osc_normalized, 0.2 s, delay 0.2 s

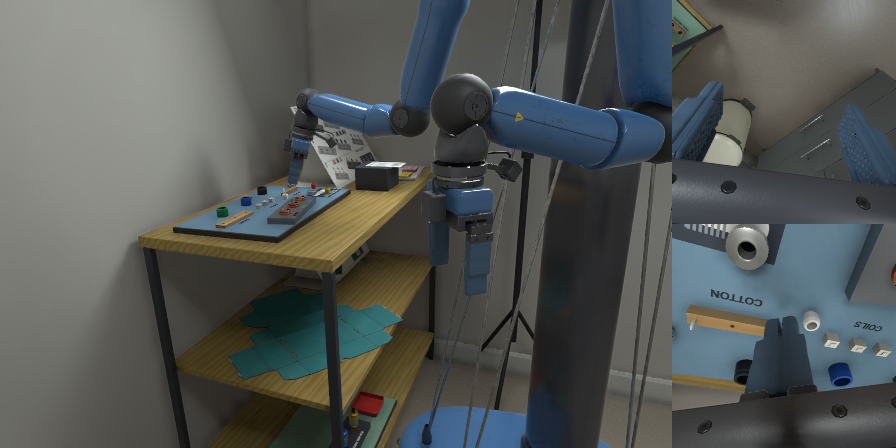R 399 -557 929, 27 -6 -96, 16 99 -1, 1. L 288 215 939, 0 0 -100, 0 100 0, 94. Base. Camera 578 749 1200, -21 -93 -30, -97 24 -5

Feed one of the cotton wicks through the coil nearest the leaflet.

[0.017, 0.119, 0.008, -0.059, 0.299, 0.341, 1.00, 0.000, 0.000, 0.000, 0.000, 0.000, 0.000, -1.00, 0.000, 0.000, 0.000]
